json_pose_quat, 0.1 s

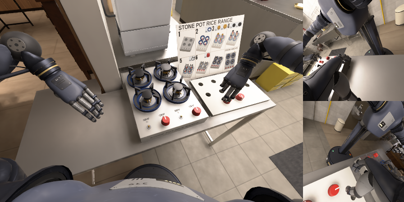R 492 -314 99, 0 2 -100, -84 55 1, 50, tips 15 14 124, 24 79 125, 6 80 125, -10 41 66, -22 39 59. L 320 280 160, 0 1 -100, 45 89 1, 96, tips 15 31 112, 21 -124 112, 4 -125 113, -12 -125 109, -29 -121 89. Base. Camera 122 6 525, 58 5 -82, 9 -100 0
{"right": {"position": [0.492, -0.314, 0.099], "rotation": [0.007, -0.476, 0.880, 0.010], "gripper": 0.050, "thumb": [0.015, 0.014, 0.124], "index": [0.024, 0.079, 0.125], "middle": [0.006, 0.080, 0.125], "ring": [-0.010, 0.041, 0.066], "little": [-0.022, 0.039, 0.059]}, "left": {"position": [0.320, 0.280, 0.160], "rotation": [0.001, -0.232, -0.973, -0.003], "gripper": 0.096, "thumb": [0.015, 0.031, 0.112], "index": [0.021, -0.124, 0.112], "middle": [0.004, -0.125, 0.113], "ring": [-0.012, -0.125, 0.109], "little": [-0.029, -0.121, 0.089]}, "base": [0.000, 0.000, 0.000]}

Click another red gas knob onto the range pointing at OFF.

{"right": {"position": [0.511, -0.344, 0.080], "rotation": [0.002, -0.539, 0.842, 0.003], "gripper": 0.051, "little": [-0.021, 0.039, 0.059]}, "left": {"middle": [0.004, -0.126, 0.113], "ring": [-0.012, -0.126, 0.109]}}
